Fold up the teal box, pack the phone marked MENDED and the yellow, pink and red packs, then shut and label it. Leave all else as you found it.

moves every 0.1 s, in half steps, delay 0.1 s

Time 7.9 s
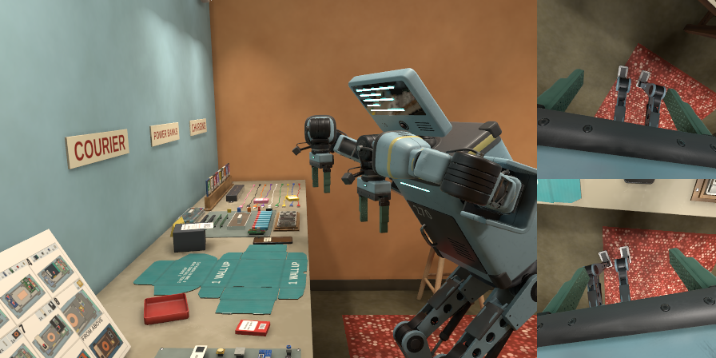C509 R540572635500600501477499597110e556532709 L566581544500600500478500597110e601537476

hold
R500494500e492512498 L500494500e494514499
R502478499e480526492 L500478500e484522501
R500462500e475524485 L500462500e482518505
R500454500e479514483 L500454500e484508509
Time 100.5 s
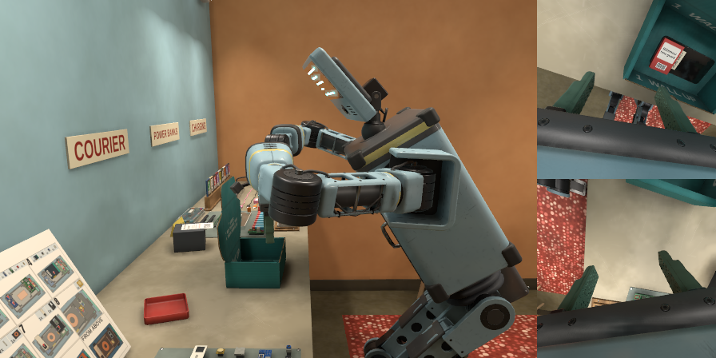C509 R503584620500600500408500462083e537525690 L494584537499600499494501600083e508540463

B503481497
B503479497
B504477497
B504476497
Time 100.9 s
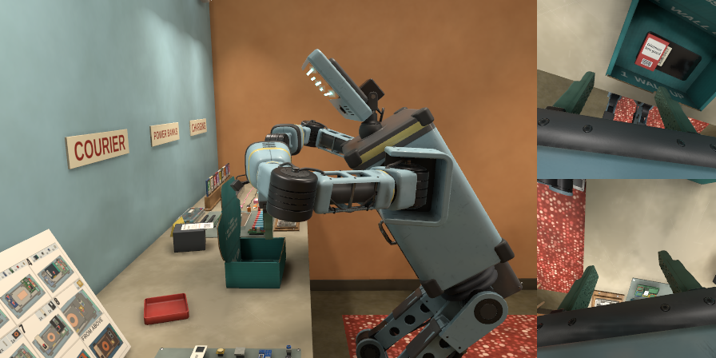C509 R503584630500600500407500463083e538525700 L494584546499600499494501600083e507540473

B504475496
B504473496
B505472496
B505471496
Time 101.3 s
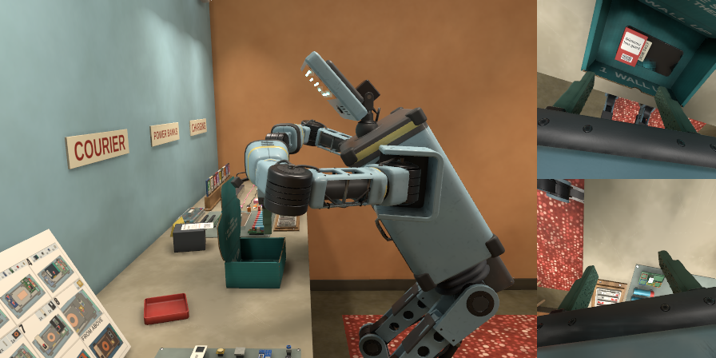C509 R503584642500600500407500464083e539525712 L493584559499600499495501600083e505540485

B505470496
B505468496
B505467495
B506466495
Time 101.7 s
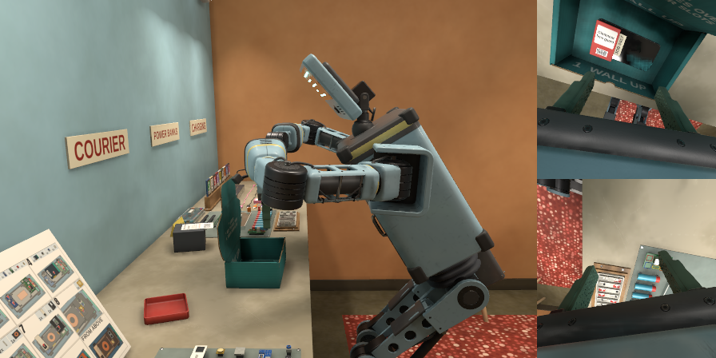C509 R503584657500600500406500465083e540525726 L492584573499600499497501600083e504540500

B506465495
B506464495
B506464495
B506463495
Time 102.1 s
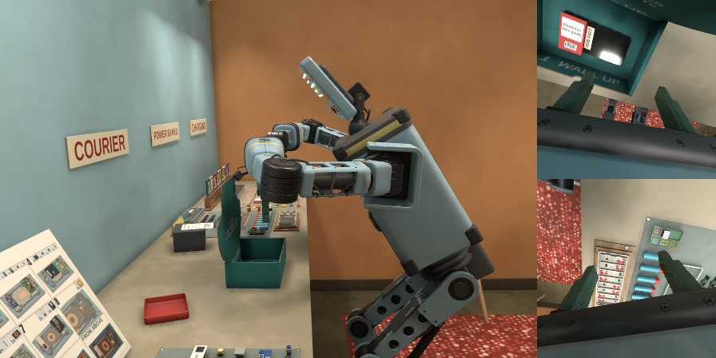C509 R504584674500600500406500466083e542525743 L491584591499600499498501600083e502540517

B506462495
B506461495
B506461495
B506460494
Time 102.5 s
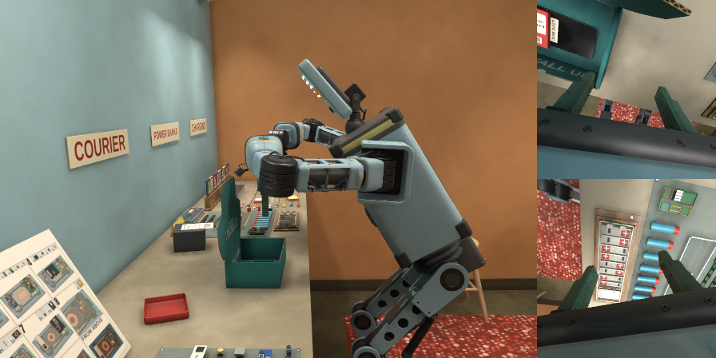C509 R505584692500600500405500468083e544525761 L491584609499600499500501600083e501540536

B507460494
B507459494
B507459495
B506459495
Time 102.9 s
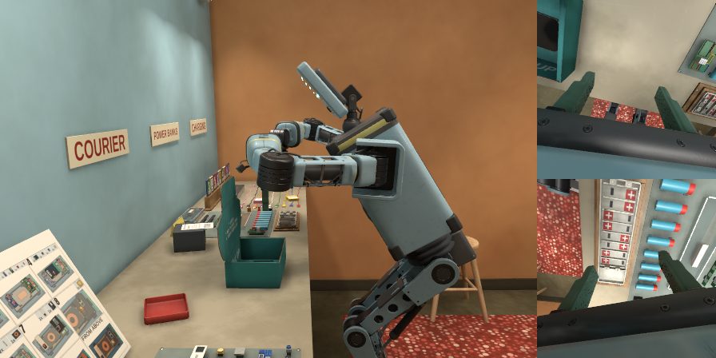C509 R506584711500600500405500469083e546525779 L491584629499600499501501600083e499540555

B506459494
B507458494
B507458494
B507458494
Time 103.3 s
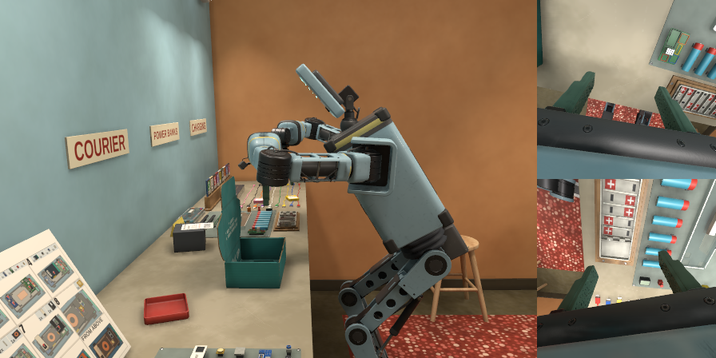C509 R508584731500600500404500471083e549525799 L492584649499600499503501600083e498540575

B507458494
B507459495
B506459495
B506459494
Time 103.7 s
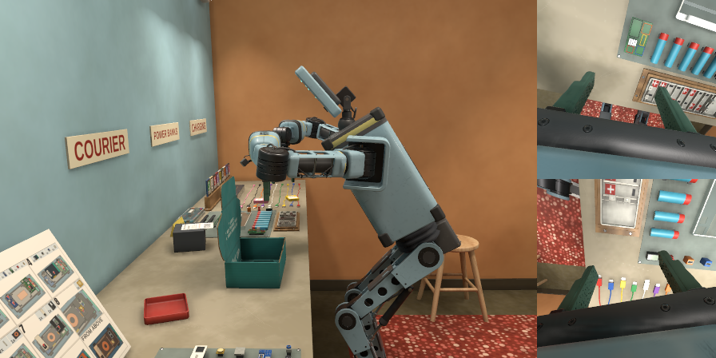C509 R510584751500600500404500472083e553525817 L492584669499600499505501600083e498540595

B506460494
L500500500 B507460494
B507461495
B506461495
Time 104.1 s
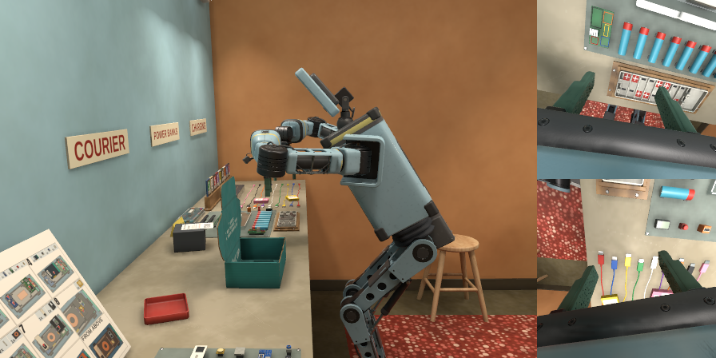C509 R512584770500600500403500474083e556525836 L493584688499600499507501600083e497540614

B506462495
B506462495
B506463495
B506464495
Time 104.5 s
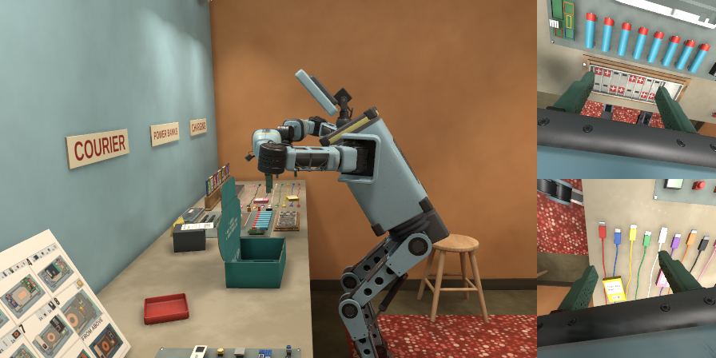C509 R515584788500600500403500476083e560525853 L494584706499600499508501600083e498540632

B506466495
B505466495
B505467495
B505468495
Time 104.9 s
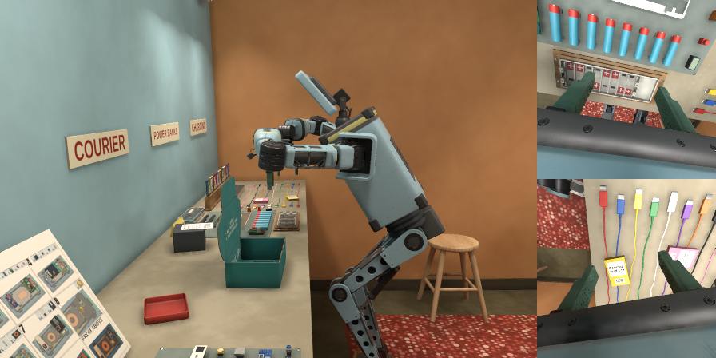C509 R517584804500600500403500477083e563525868 L496584723499600499510501600083e498540649

B505469496
B505471496
B505472496
B504473496
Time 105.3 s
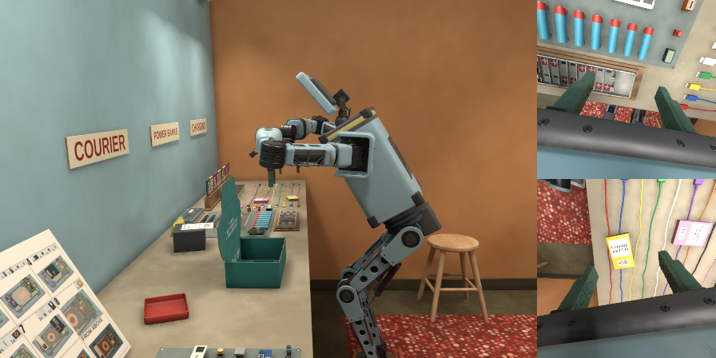C509 R520584819500600500402500478083e566525882 L497584738499600499511501599083e498540663

B504475497
B504476497
B504477497
B503479497
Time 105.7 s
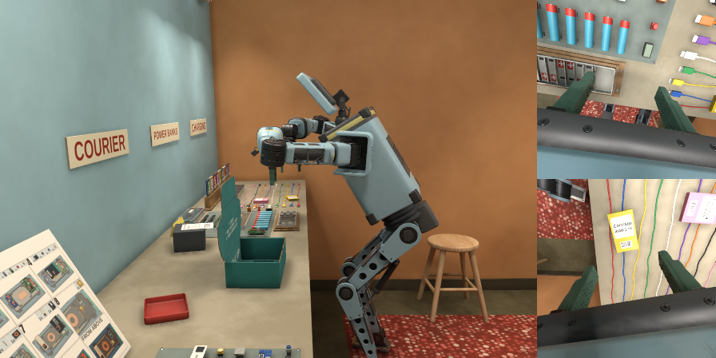C509 R522584830500600500402500479083e569525893 L498584750499600499512501599083e499540675

B503480497
B503482497
B503483498
B503485498
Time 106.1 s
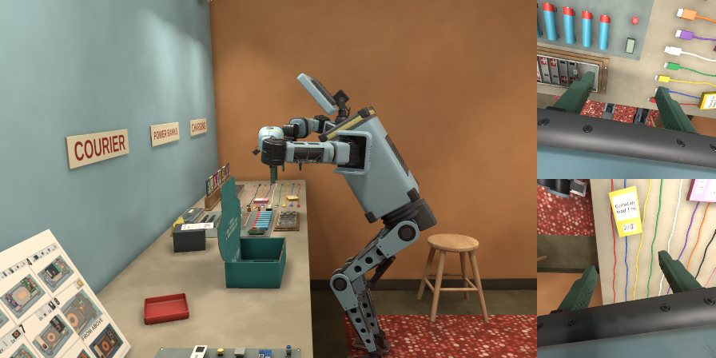C509 R524584839500600500402500480083e571525901 L500584759499600499513501599083e499540684

B502487498
B502488498
B502490499
B501492499
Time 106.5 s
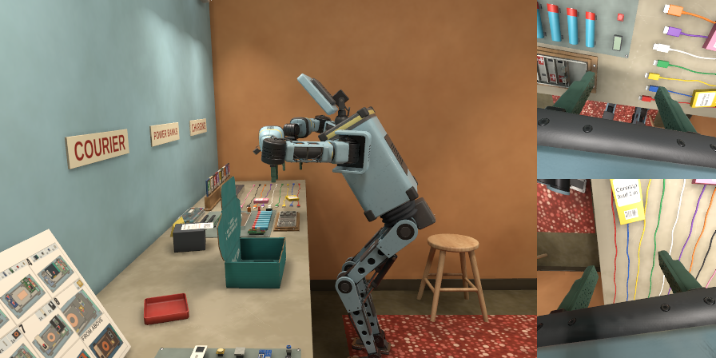C509 R525584846500600500402500481083e572525907 L500584765499600499513501599083e500540690

B501493499
B501495499
B501497500
hold
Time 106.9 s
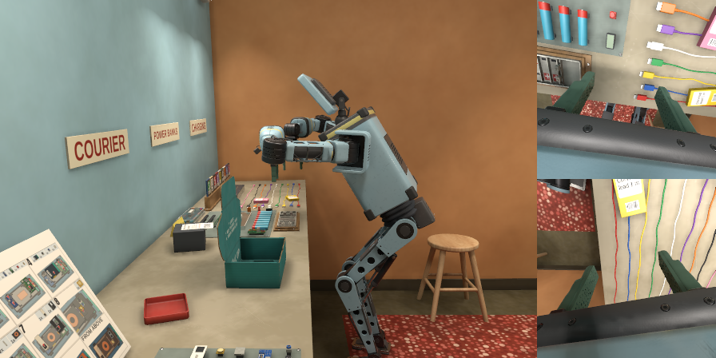C509 R526584849500600500402500481083e573525909 L501584768499600499514501599083e500540692

hold
hold
hold
R498508490492500498500 L495504511
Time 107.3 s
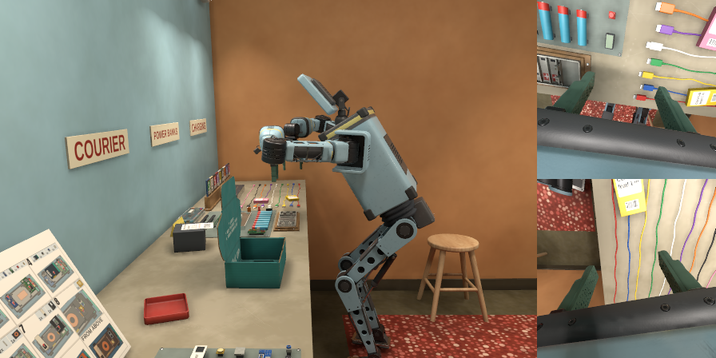C509 R525584848500600500402500481083e573525909 L501584768499600499513501599083e500540692

R495520475483500497500 L490508524
R489536456475502495500 L481512543
R486550441469502494500 L472518561500498500500
R487560439467500494500 L464524578
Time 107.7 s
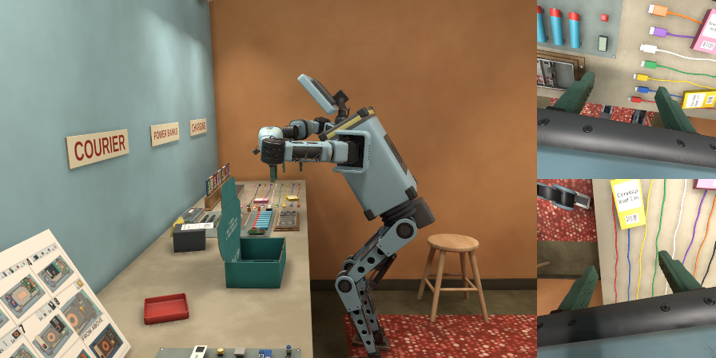C509 R524589841502599487402500482083e570532909 L498586775499600499513501599083e497542700

R489560442468500496500e482550495 L459526589500498500500
R494548460478500496500e487536495 L458526595
R497532478487500499500 L460528593503498501500
R499516491 L461530591
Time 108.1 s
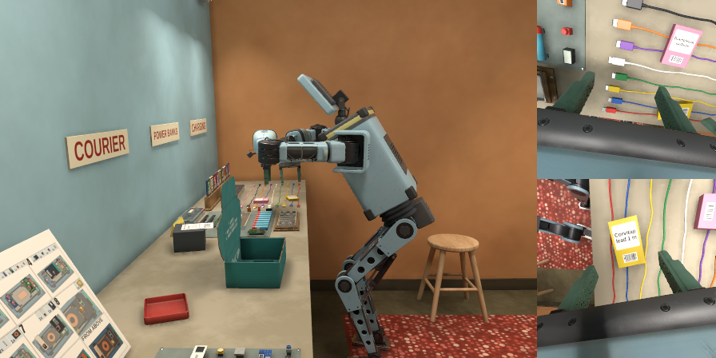C509 R522601831506595468402500482083e567540908 L489591794500600499512501599083e494544720

L462532585501498502500
L467534572501498502500
L474534554e508510553
L484530533
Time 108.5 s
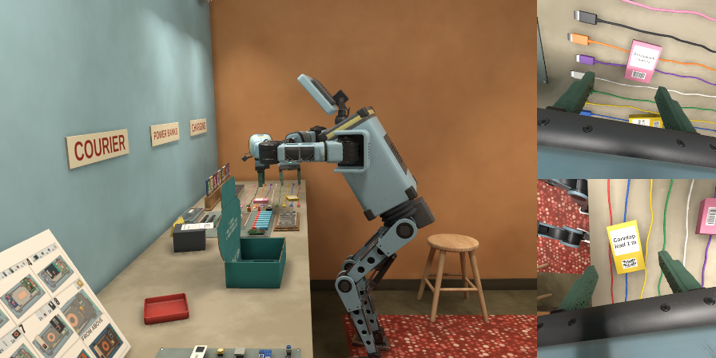C509 R522602830506594466402499482083e567541908 L482598811500600499510501599083e495547736

R500500500 L491522516
hold
L498504501
hold
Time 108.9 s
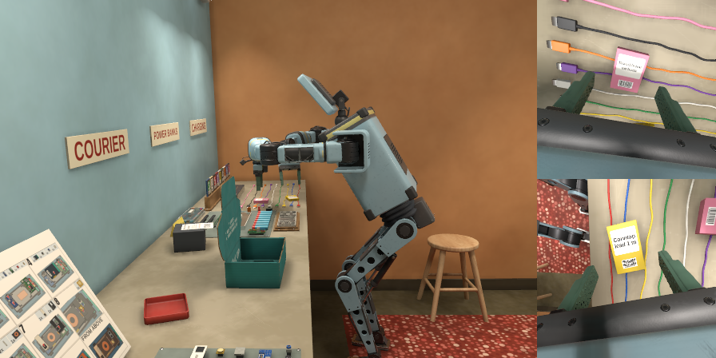C509 R522602830506594467402499482083e567541908 L480602814500600500510500599083e496548738

hold
R502514496 L500514500
R502532492499500498497 L499530503500500500497
R502550489 L498548504
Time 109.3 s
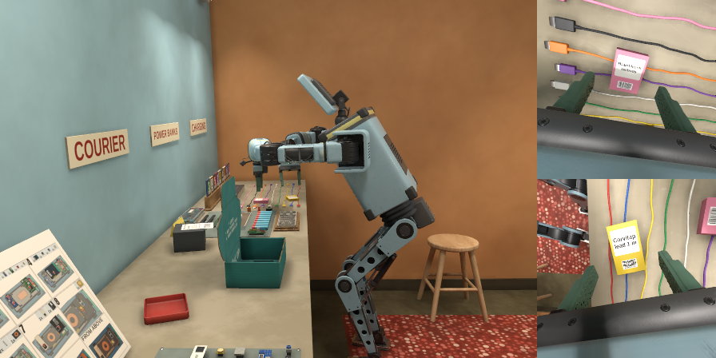C509 R522605829506594466402500482083e566543908 L480605814500600500510500599080e496550738

R501558487e486522490 L496558505500502500497
R501558487501500502497 L498560504
R500548490 L499550503500500500497e505522507
R501534494500500500497 L500532500e504512502
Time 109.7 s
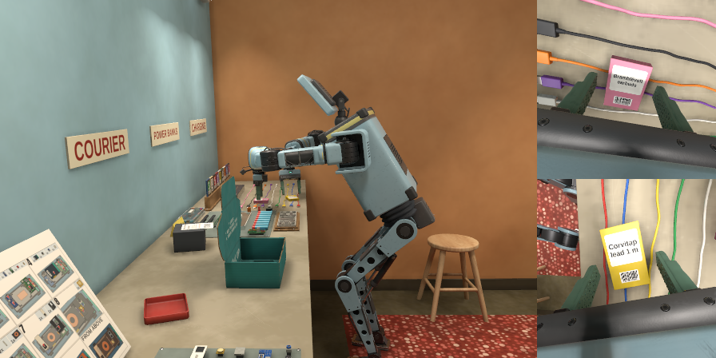C509 R523617827506594466402500482077e564547906 L480617815500600500511500599074e497556740

R501520497 L500520500500500500497e502504499
R502512499500500500497 Le500504500
L500502500500500500497
R500498500500500500497
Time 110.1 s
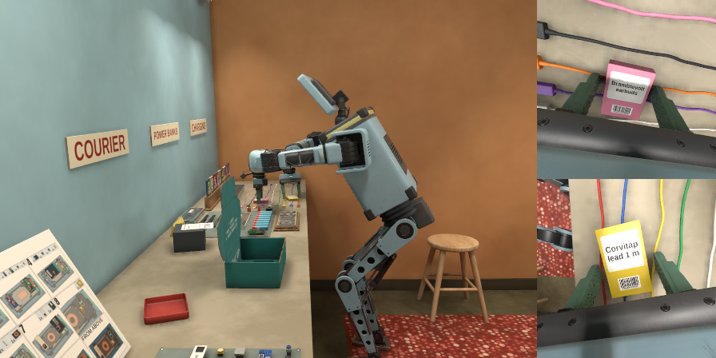C509 R523620826506594466402500482071e563549906 L480620815500600500511500599068e497557740

L500500500500500500497
R500500500500500500497
L500500500500500500497
R500500500500500500497
